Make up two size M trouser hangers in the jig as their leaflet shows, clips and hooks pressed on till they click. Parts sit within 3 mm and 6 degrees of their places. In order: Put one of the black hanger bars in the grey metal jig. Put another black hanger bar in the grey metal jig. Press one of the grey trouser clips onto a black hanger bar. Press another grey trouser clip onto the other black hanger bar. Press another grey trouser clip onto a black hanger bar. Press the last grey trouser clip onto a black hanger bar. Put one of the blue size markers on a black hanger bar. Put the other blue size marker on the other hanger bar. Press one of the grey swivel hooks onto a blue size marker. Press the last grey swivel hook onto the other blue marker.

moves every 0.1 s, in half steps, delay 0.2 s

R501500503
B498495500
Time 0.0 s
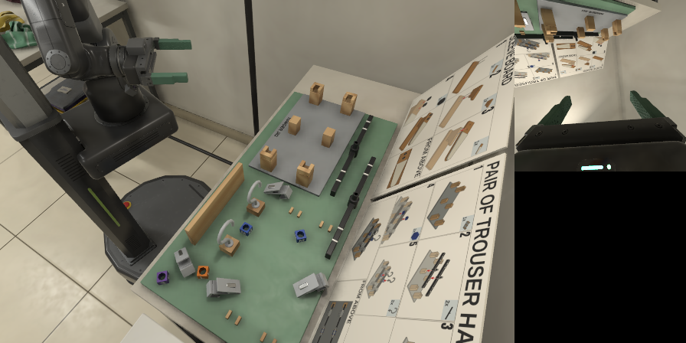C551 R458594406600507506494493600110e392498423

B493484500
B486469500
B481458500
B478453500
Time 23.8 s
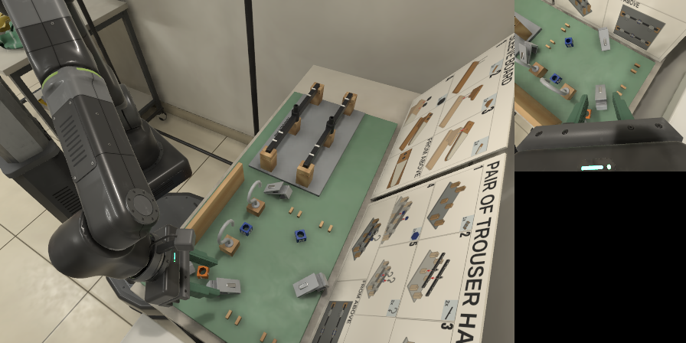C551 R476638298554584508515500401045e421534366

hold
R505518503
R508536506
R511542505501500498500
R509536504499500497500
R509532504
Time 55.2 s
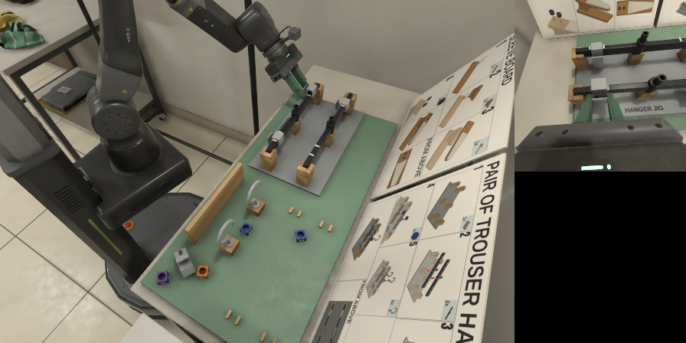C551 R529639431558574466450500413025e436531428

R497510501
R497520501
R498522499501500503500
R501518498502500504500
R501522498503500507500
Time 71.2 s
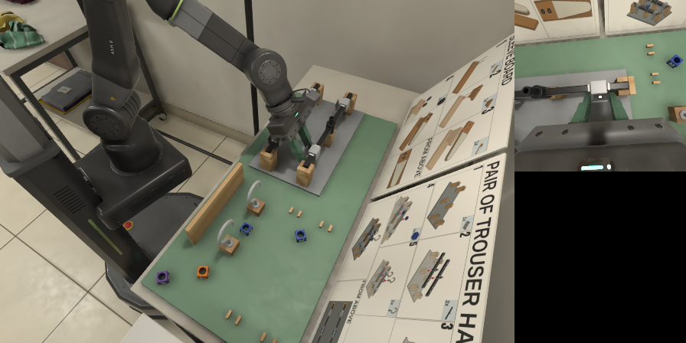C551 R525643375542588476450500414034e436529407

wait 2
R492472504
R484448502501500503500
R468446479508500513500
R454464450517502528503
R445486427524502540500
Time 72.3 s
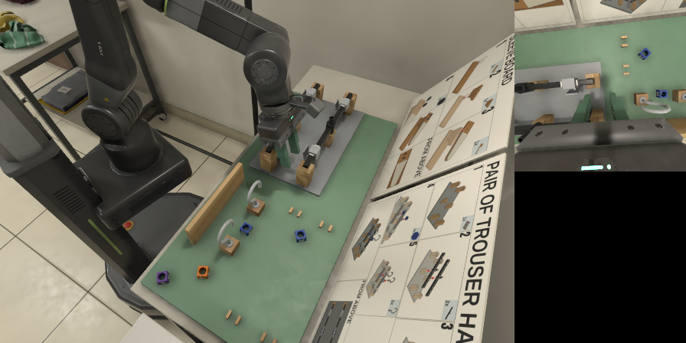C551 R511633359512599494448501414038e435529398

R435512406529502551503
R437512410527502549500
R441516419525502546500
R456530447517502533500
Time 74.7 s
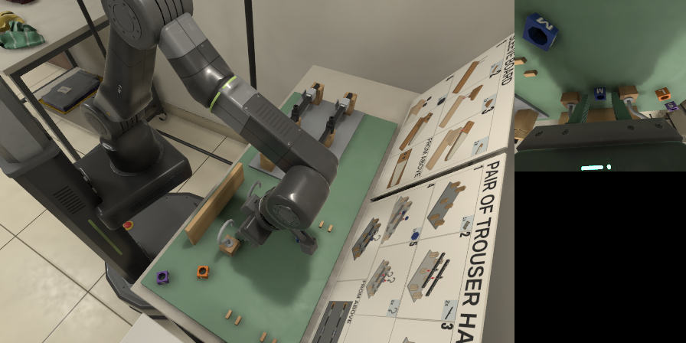C551 R487653331458587527446500416041e458549370

R499498502500500500460
hold
hold
hold
hold
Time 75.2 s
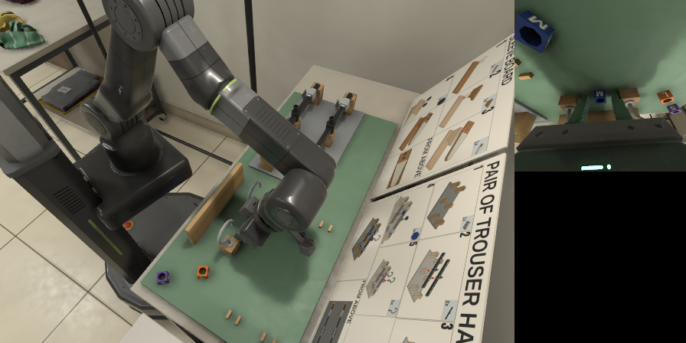C551 R487653331458587527446500416041e458550370

hold
hold
hold
R499470502
R499440502
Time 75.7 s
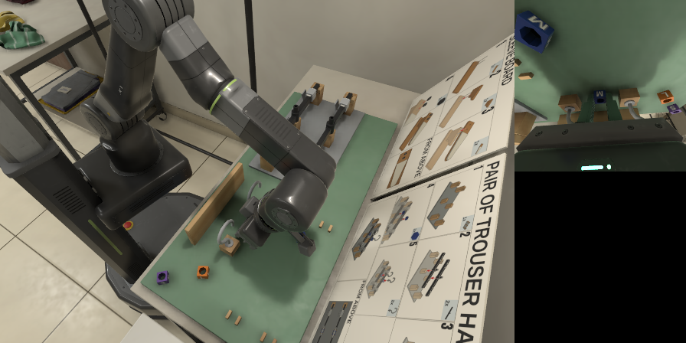C551 R487653331458587527446500416020e458550370

R499420502
R499414502
R501410506499502502500
R504412515497506501500
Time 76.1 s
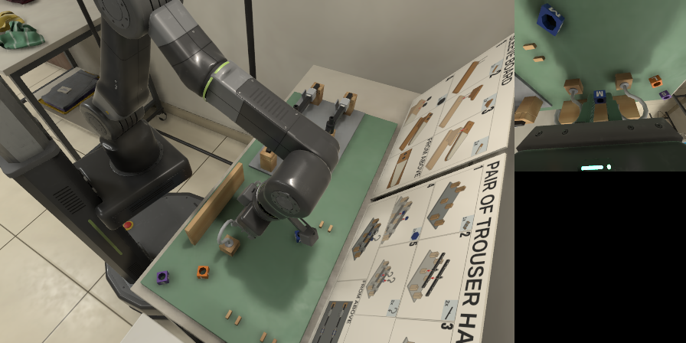C551 R487638331458587527446500416020e453544373

R515422542495522497500
R527438571492538494500
R536454594490550493500
R540470602491556492500
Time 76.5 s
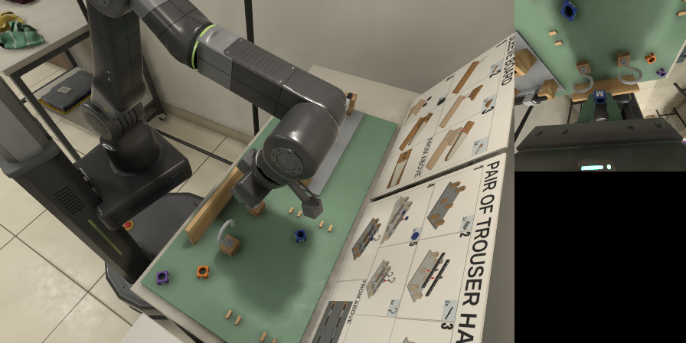C551 R490623337463588529436498423020e448540378

R544484604494558491500
R544494604496560492500
R543498605499560494500
R543500605501560496500
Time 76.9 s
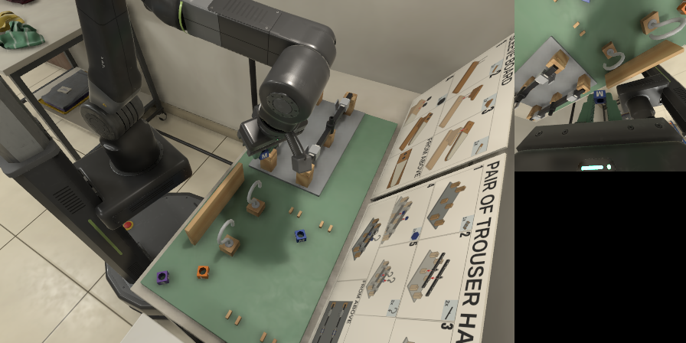C551 R500617361483592535408498460020e438532391

R544500604503560495500
R544500604506560494500
R542506603508560496500
R542512603511560498500
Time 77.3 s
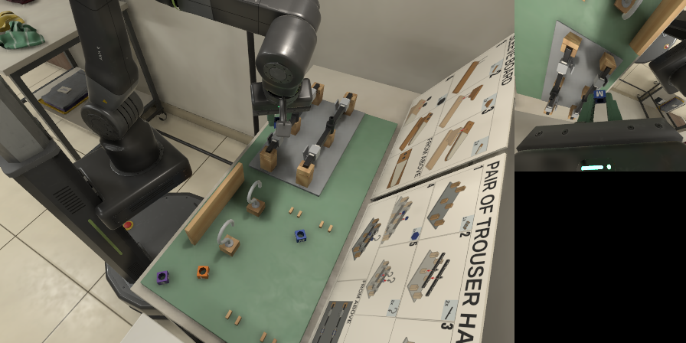C551 R510617384502592540400501503020e431528399

R540520599514556497500
R536526589514550497500
R525536560509534497500
R513540531506518499500
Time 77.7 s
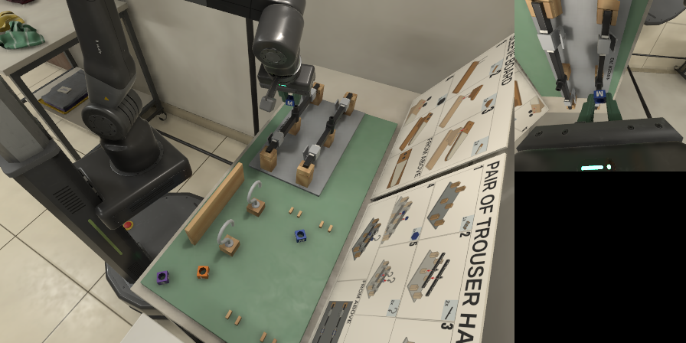C551 R517620402519588543408501539020e427527404

R503528509503508499500
hold
R497500501
hold
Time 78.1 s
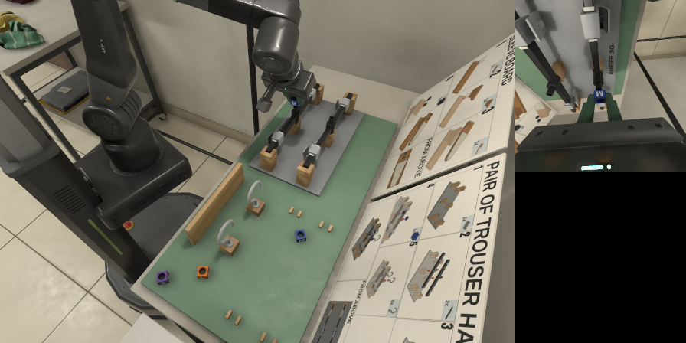C551 R520627408525586544414499550020e429527405

R499500502
R500502500
R503506499
R502508501
R499510502
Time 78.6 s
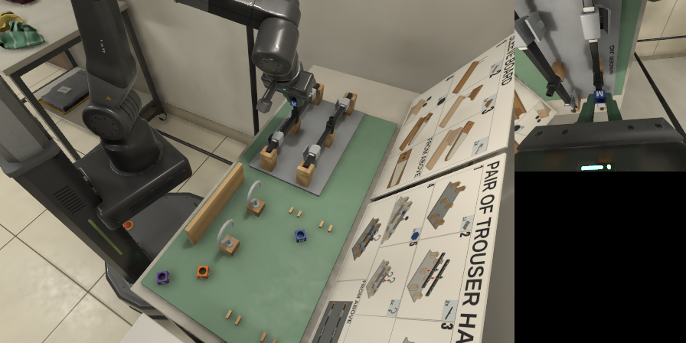C551 R521628408525587543414500550020e430527405

R497510501
R497510501
hold
hold
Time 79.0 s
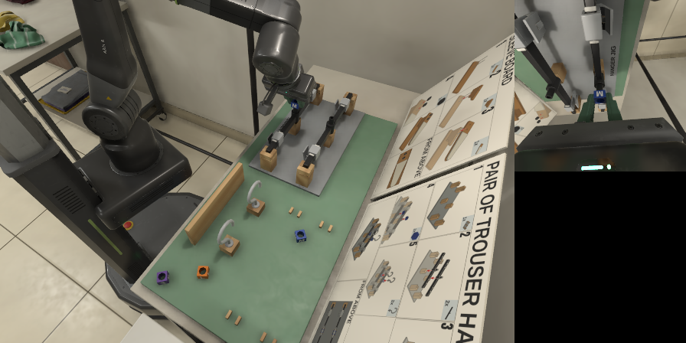C551 R521629408525586544413500550020e430527405

R497500501
R497492501
R499488502
hold
hold
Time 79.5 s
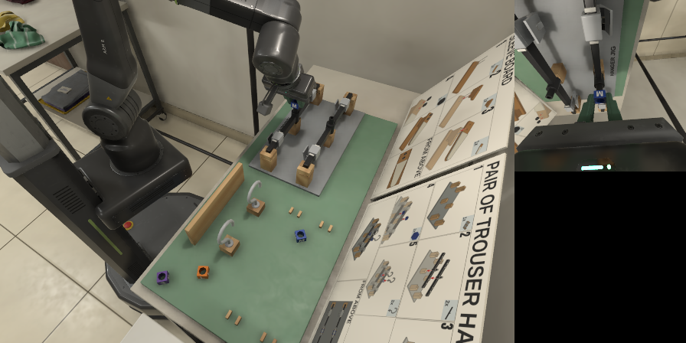C551 R521628408525587543414500550020e430527405

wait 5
R497500501
R497502501
R497506501
R497510501
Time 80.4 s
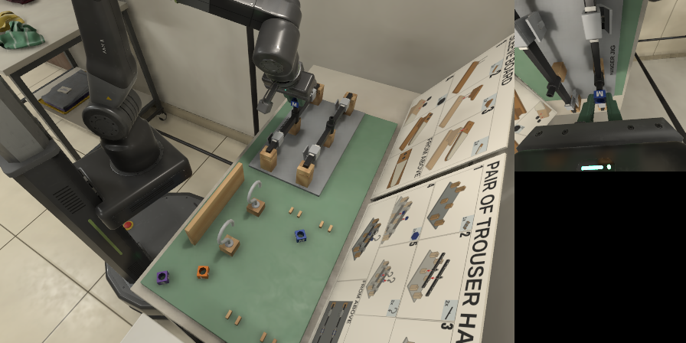C551 R521628408525587543414500550020e430527405

R497510501
R497508501
R497506501
R499502502
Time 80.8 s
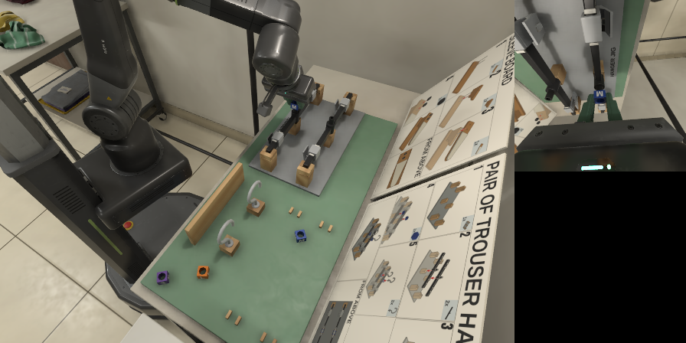C551 R521630408525587543413500550020e431528405

hold
hold
R497504501
R497508501
R497510501
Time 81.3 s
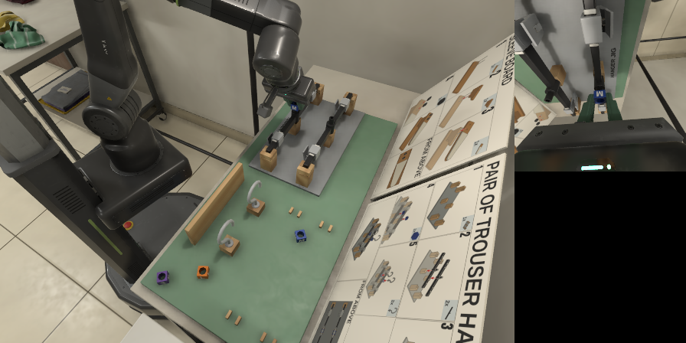C551 R521630408525587543414500550020e431528405

R499508502
R499504502
R497502501500500500515
R497500501
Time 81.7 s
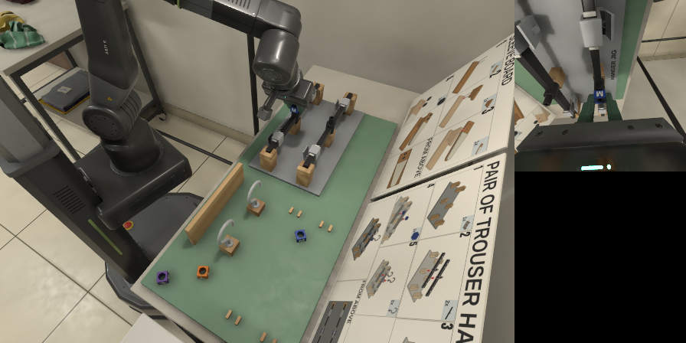C551 R521632408525587543414500550020e432528405

hold
hold
hold
hold
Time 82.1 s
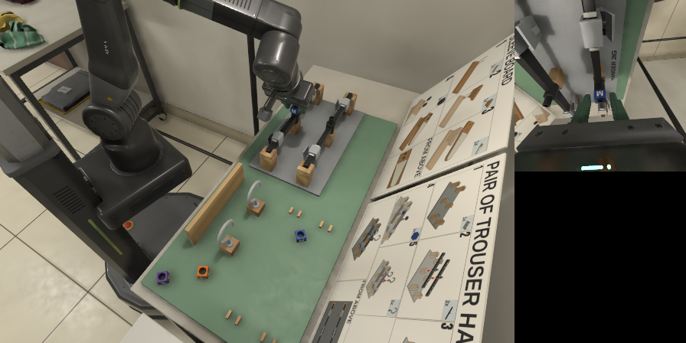C551 R521633408525587543414500550035e432528405

R495470497
R493444486498498499500
R490442457485494497500
R490462428473488497500
R494492402462480496500
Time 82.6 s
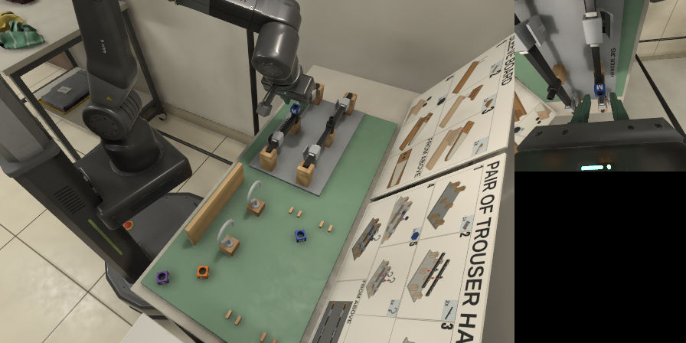C551 R520627407525587543413500550035e429527405

R496518384452476497503
R497530378445472499500
R496530377445472504500
R497528375445472507500
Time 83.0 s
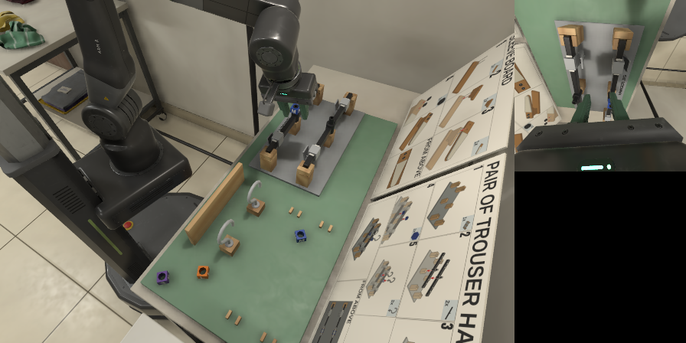C551 R519624387523595522408514536035e427527404

R495528374446470509500
R495528374446470512500
R496528377447472515503
R495528381450474517500
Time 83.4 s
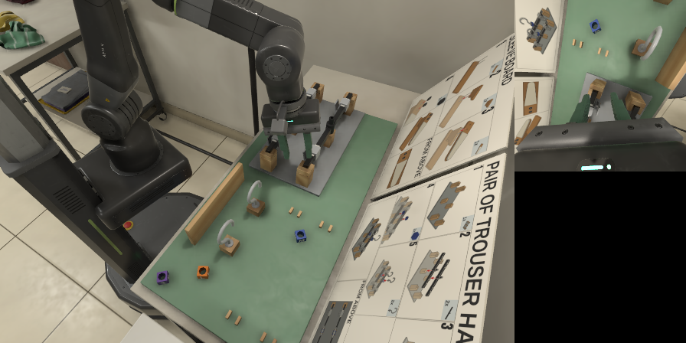C551 R518630360517598488402518508038e434529401

R496530391456476519500
R499538422469484513500
R500544457484492506500
R499530483
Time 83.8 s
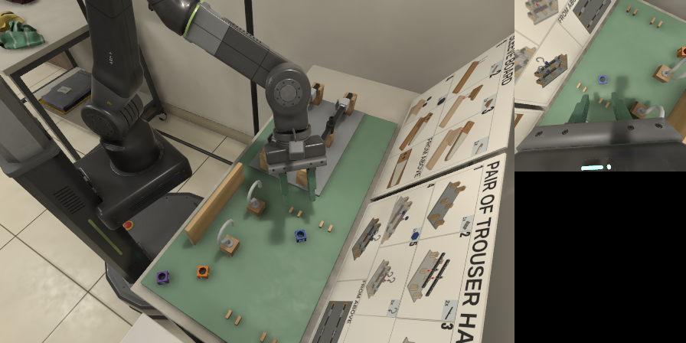C551 R517637332510589455401502483041e445535394

hold
hold
hold
R499524494
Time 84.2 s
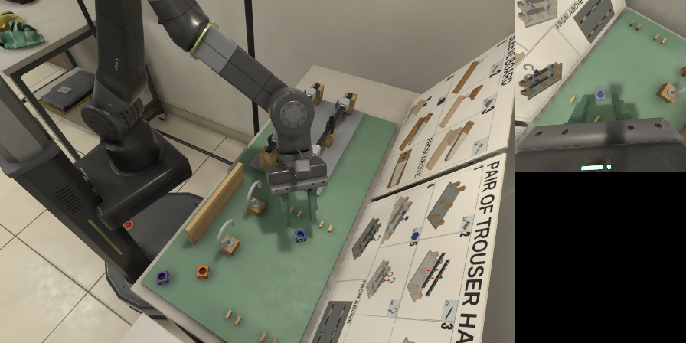C551 R517642328510587451402500481041e448536392

R501548488497502501500
R502552487
R501542491
R499522494
